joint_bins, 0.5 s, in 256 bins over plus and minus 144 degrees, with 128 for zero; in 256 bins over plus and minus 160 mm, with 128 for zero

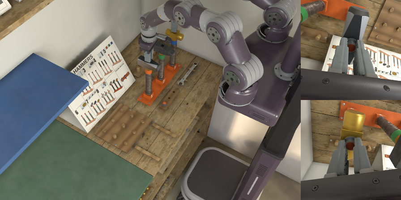R joints 3 67 -12 93 0 33 -24, 530 -214 300, 0 0 -100, -36 93 0, 15. L joints -18 45 45 45 0 45 24, 528 37 299, 1 -1 -100, -10 99 -1, 15. Torso joints 946. Base. Camera -85 1026 1452, 32 -53 -79, -85 -53 1

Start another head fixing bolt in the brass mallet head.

128 126 130 128 128 127 183 31 128 128 127 129 128 127 72 31 128 128 128 128
